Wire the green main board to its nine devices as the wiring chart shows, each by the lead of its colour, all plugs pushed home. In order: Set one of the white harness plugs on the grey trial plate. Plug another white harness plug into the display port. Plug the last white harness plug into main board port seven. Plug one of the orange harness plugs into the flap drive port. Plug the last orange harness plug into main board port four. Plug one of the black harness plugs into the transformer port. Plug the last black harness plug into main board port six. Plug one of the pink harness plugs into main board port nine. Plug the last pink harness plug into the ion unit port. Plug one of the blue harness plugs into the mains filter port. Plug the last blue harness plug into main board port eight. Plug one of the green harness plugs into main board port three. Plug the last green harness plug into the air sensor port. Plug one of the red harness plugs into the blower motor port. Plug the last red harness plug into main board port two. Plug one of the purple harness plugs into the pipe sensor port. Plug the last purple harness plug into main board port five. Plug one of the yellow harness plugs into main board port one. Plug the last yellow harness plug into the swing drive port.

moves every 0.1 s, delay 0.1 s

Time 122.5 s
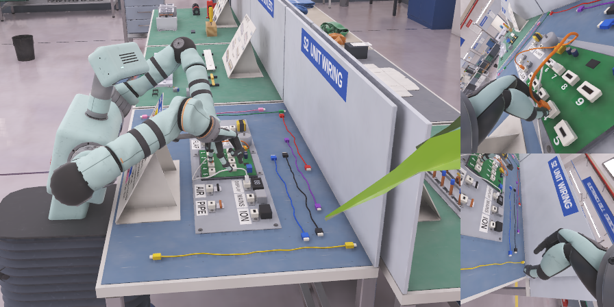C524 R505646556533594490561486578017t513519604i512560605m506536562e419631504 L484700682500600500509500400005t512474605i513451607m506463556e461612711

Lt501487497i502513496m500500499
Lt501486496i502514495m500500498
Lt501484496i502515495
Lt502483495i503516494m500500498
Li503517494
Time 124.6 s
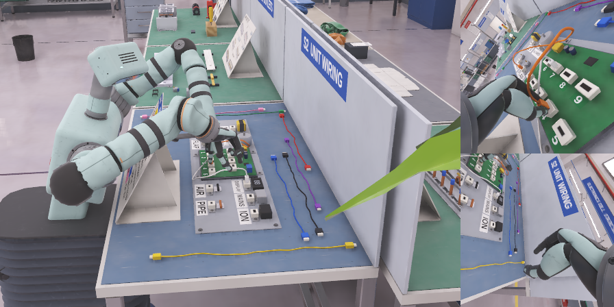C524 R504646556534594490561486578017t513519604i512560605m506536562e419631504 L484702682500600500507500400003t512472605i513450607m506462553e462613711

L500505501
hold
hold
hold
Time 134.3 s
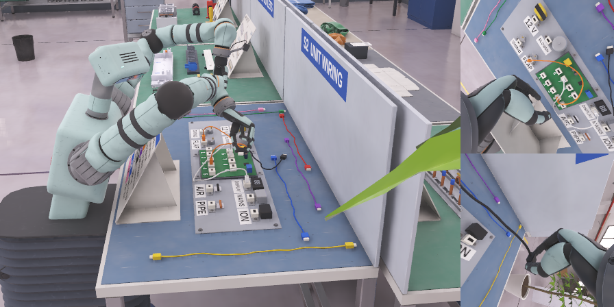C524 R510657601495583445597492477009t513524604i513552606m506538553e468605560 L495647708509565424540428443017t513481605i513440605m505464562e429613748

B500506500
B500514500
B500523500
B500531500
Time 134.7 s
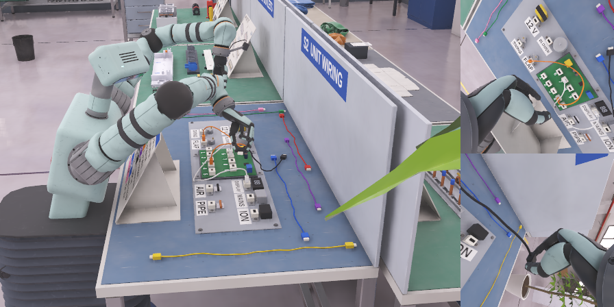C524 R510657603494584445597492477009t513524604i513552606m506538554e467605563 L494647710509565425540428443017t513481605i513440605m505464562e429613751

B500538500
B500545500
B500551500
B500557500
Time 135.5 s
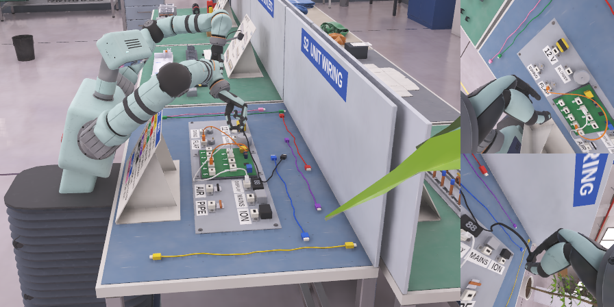C524 R506657643494583445597492477009t513524604i513552606m506538554e463605606 L491647750509565424540428443017t513481605i513440605m505464562e425613794

B500569500
B500569500
B500568500
B500565500
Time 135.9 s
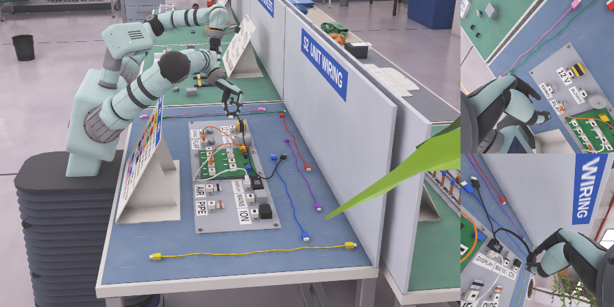C524 R503657674494583445597492477009t513524604i513552606m506538554e461605636 L488647780509565424540428443017t513481605i513440605m505464562e422613824

B500562500
B500557500
B500551500
B500545500
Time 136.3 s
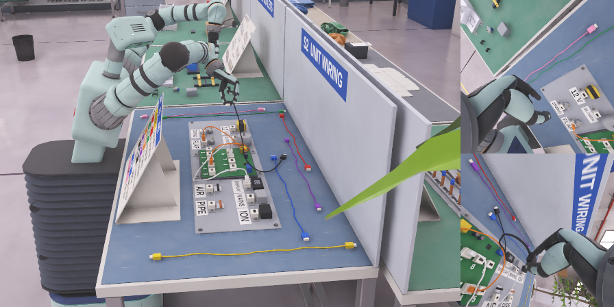C524 R501656705494583445597491477009t513524604i513552606m506538554e458605663 L485647812509564424540428443017t513481605i513440605m505464562e420613851

B500538500
B500531500
B500523500
B500514500
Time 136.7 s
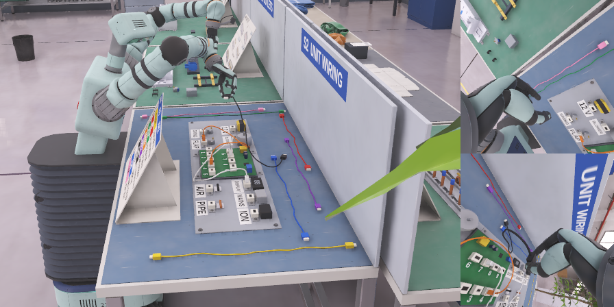C524 R499656722494583445597492477009t513524604i513552606m506538554e456605680 L484647829509564424540428443017t513481605i513440605m505464562e418613868

B500506500
hold
Rt499506499m500499501
hold
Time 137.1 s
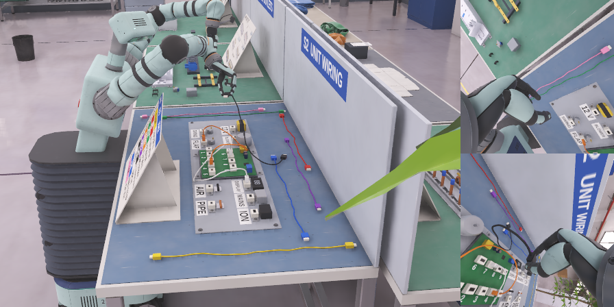C524 R499657726494583445597492477009t513524604i513552606m506538554e456605684 L483647832509565424540428443017t513481605i513440605m505464562e418613872

hold
hold
Rt501508498
hold
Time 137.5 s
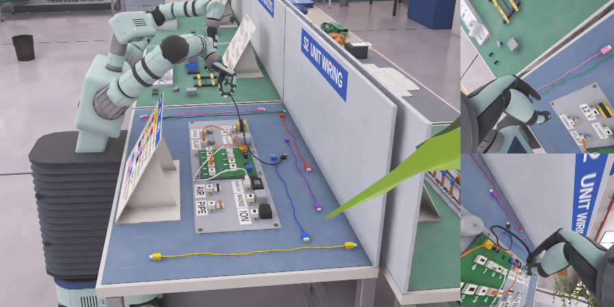C524 R499657726494583445597492477008t512523605i513552606m506537554e456605685 L483647833509565424540428443017t513481605i513440605m505464562e418613872

hold
hold
hold
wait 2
R504497508501504494500
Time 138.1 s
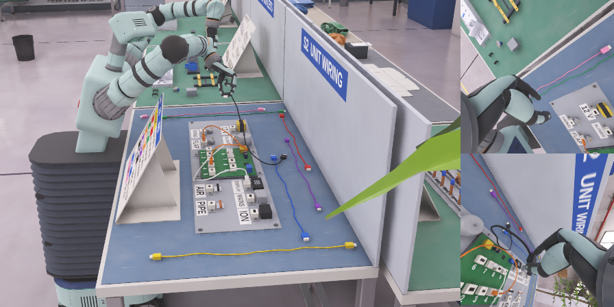C524 R499657726494583445597492477008t512524604i513552606m506537555e456605685 L483647832509565424540428443017t513481605i513440605m505464562e418613872

R510496519502509487500
R517494530503511479500t502508498
R523492538504510473500t502509497i502491497m500501500
R527491542504506469500t502511497i502489497m500501499e505508550
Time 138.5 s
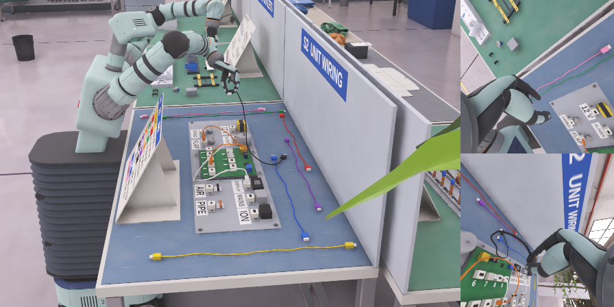C524 R504655733504585447591475466008t512524604i513552606m506537555e456603696 L483647832509565424540428443017t513481605i513440605m505464562e418613872

R530491543503500468500t501512497i502488496
R531491542500493469500t501513497i502487496m500500499
R530490542497487470500t501514496i502485495
R526491539495483474500m500500499
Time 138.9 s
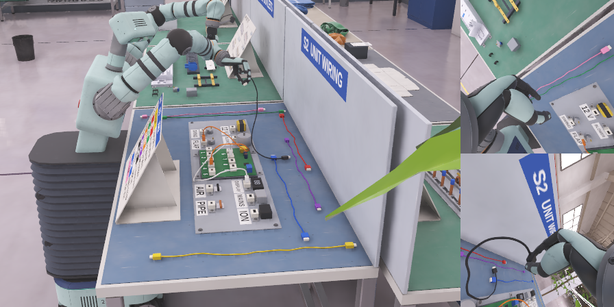C524 R518652753540577450571440463008t513524604i513552606m506538554e458607716 L483647832509565424540428443017t513481605i513440605m505464562e418613872

R522493536493480479500t502514496
R518494533490477483500i502486495
R514495530488476487500
R509498528486474491500
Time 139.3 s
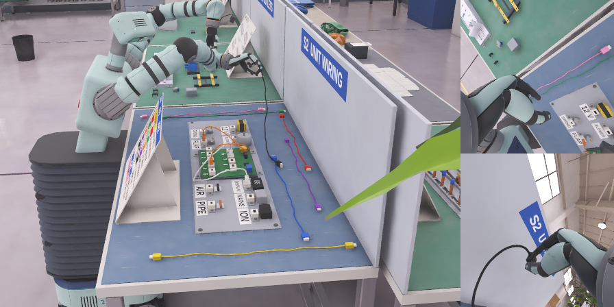C524 R530648770574554459554417488008t513524604i513552606m506538553e461616723 L483647832509565424540428443017t513481605i513440605m505464562e418613872

R504500527484472495500e502498491
R498503524483472499500e497489489
R492506520482472502500e496486485
R487511515481473506500e496486483
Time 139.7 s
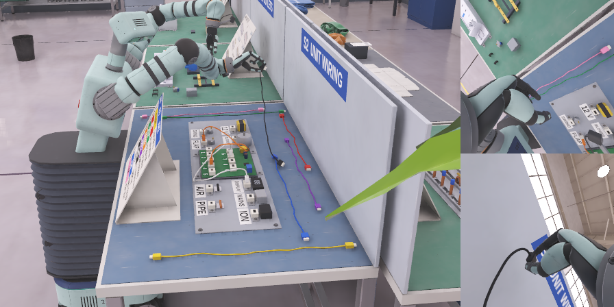C524 R533648781588541478546414522008t513524604i513551606m506538553e462615721 L483647832509565424540428443017t513481605i513440605m505464562e417613872

R484514511481474509500e494484481
R481517506482475512500e493483478
R478520502482477515500e495487478
R476522498483478517500e499493473
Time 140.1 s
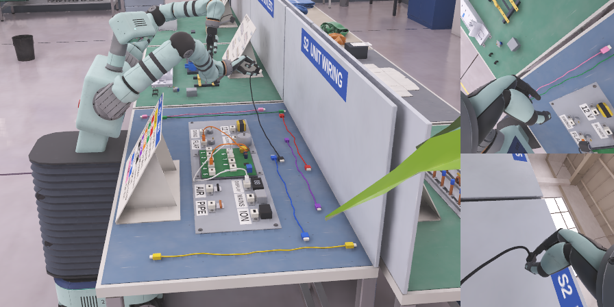C524 R527655789587549503536433565008t513524604i513551606m506538553e459608713 L483647832509565424540428443017t513481605i513440605m505464562e418613872

R474524495484479518500e499495475
R474526492485480519500
R475527490486482520500
R475528488487483522500
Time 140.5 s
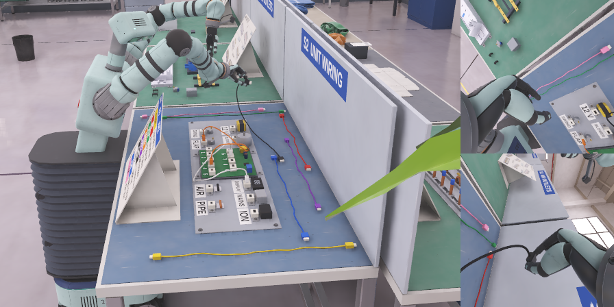C524 R517665789572568511527457586008t513524604i513551606m506538553e457604704 L483647832509565424540428443017t513481605i513440605m505464562e418613872

R474530486488483523500
R475532484488483523500
R476534482489484524500
R476539480489485526500e511514510
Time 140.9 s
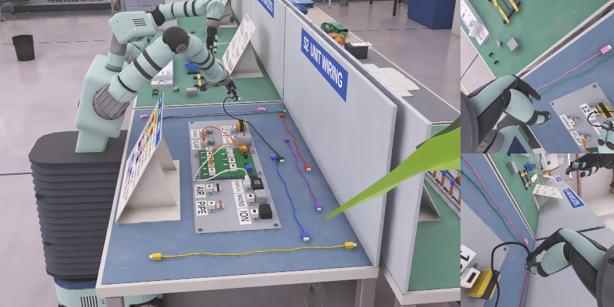C524 R505682783540591510511484598008t514524604i513551606m506538553e455602704 L483647832509565424540428443017t513481605i513440605m505464562e418613872

R478543480490486525500e518523509
R485539484493489519500e519526509
R491529490496493512500
R495516494498497507500t500512496i502488496
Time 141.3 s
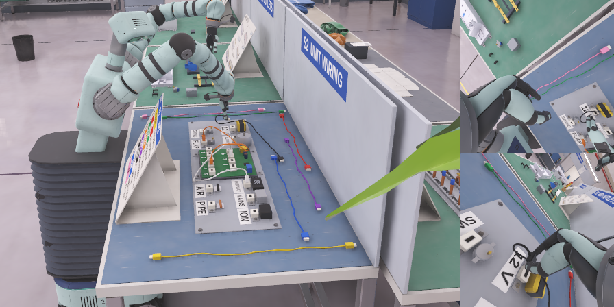C524 R495700775506600502494498600008t514524604i513551606m506538553e461609707 L483647832509565424540428443017t513481605i513440605m505464562e418613872

R498505497t500508498i501492498
Rt500507498i501494498m500500501
R498499499
Ri501493498
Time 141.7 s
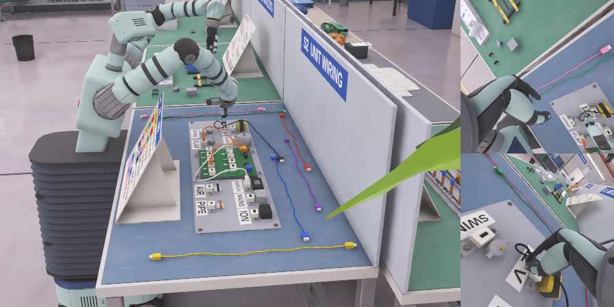C524 R494704774500600500491500600008t513524604i513552606m506538553e463613708 L483647832509565424540428443017t513481605i513440605m505464562e417613872

R499499499m500500501
hold
hold
R500501499
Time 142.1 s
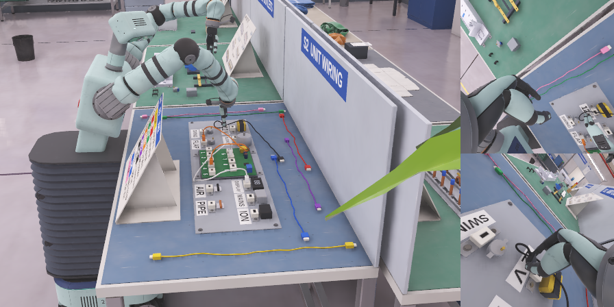C524 R494704774500600500491500600008t513524604i513553606m506538554e463613708 L483647832509565424540428443017t513481605i513440605m505464562e417613872

R502503499
R505502499
R507499499
R508496500
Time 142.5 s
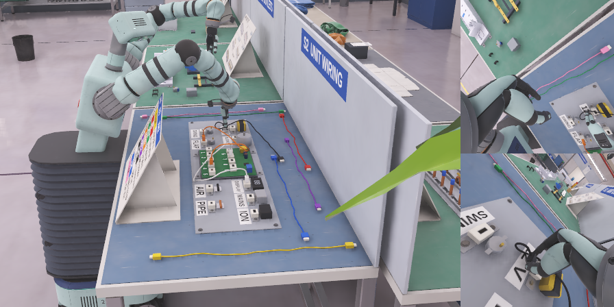C524 R496706774500600500491500600008t513524604i513553606m506538554e464614709 L483647832509565424540428443017t513481605i513440605m505464562e417613872

R508493500
R508494500t500506499i501491498e504507500
R508496500e506510498
R507498499e506510499
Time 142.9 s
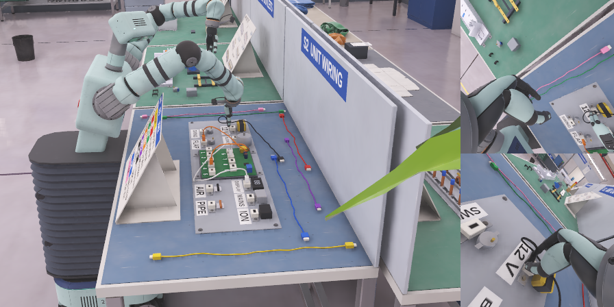C524 R500704775500600500491500600009t513524604i513552606m506538554e465615709 L483647832509565424540428443017t513481605i513440605m505464562e418613872

R505497499e505508500
Re504506499
hold
R499496499500500500500
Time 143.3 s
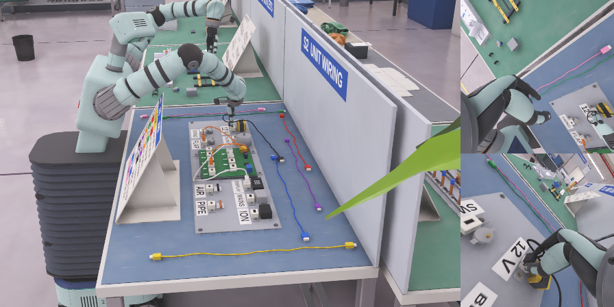C524 R502704775500600500491500600009t513523605i513551606m506538554e466617708 L483647832509565424539428443017t513481605i513440605m505464562e418613872

R499495499
R500494499
R500494499
R502495500
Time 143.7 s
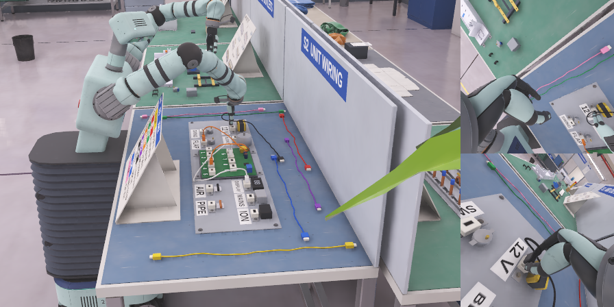C524 R502702775500600500491500600009t513523605i513551606m506538554e465616708 L483647832509565424540428443017t513481605i513440605m505464562e418613872

R505497500e506510499
R504499499
R502499499
hold
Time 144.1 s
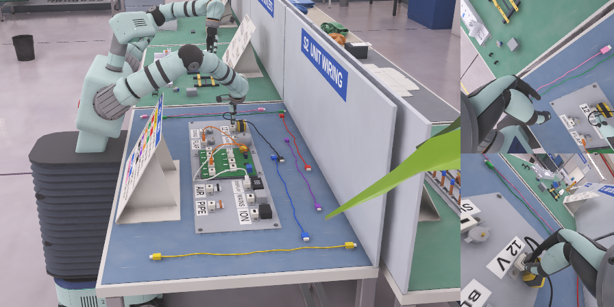C524 R504702775500600500491500600009t513523605i513551606m506538554e466618707 L483647832509565424540428443017t513481605i513440605m505464562e418613872

hold
hold
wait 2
R498499499500500498500
R498500500500500495500
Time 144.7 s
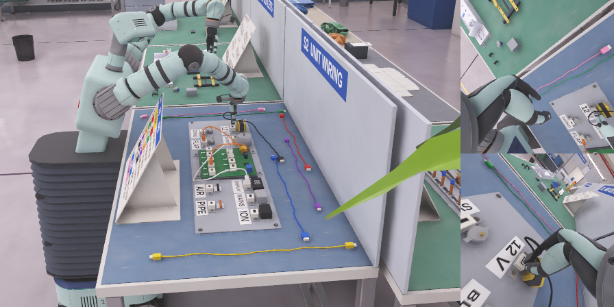C524 R504702775500600500491500600009t513523605i513551606m506538554e466618707 L483647832509565424540428443017t513481605i513440605m505464562e417613872

R497500500501500495500
R497500500501500495500
R499501500
R499502500
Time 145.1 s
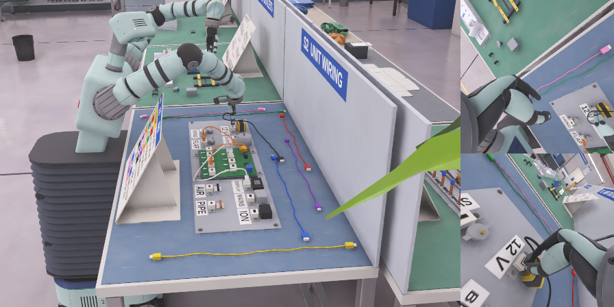C524 R503702775508600501491500600009t513523605i513551606m506538554e466617706 L483647832509565424540428443017t513481605i513440605m505464562e417613872

R499502499
R499502499
Rt500509498i501491497
Rt501511498i502490497
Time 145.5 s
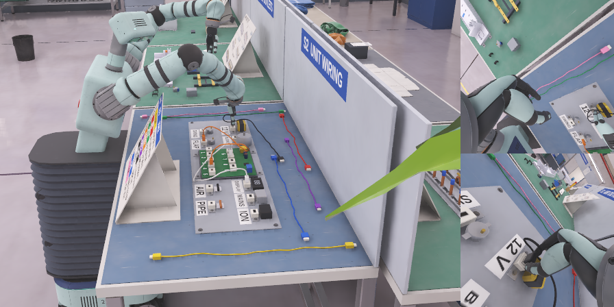C524 R504703775508600501491500600009t513523605i513551606m506538554e466617706 L483647832509565424540428443017t513481605i513440605m505464562e418613872

Rt501512497i502488496m500500499
Rt501513497i502487496
Rt502518494i503483493
R499503499t503528489i505473487
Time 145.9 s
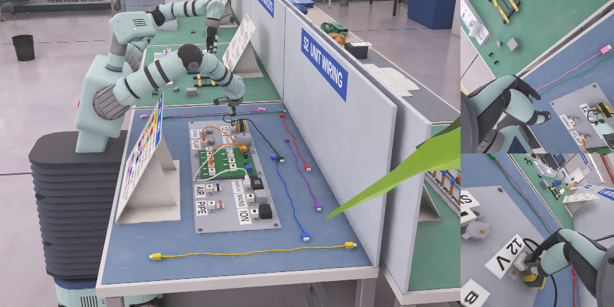C524 R504703775508600501491500600009t513523605i513551606m506538554e466617706 L483647832509565424540428443017t513481605i513440605m505464562e418613872

R499505498t504536482i507466479
R498506499500504500500t505536482
R498507500500508500500i507466479
R498507499500502500500
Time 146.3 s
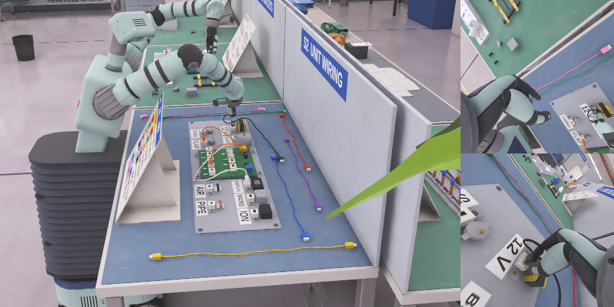C524 R503704776508600501495500600007t511525604i514550606m506538553e466618707 L483647832509565424539428443017t513481605i513440605m505464562e418613872

R497506498500493500500i507465479
R499506497500489501500
R500507497499490501500
R501507498499498501500
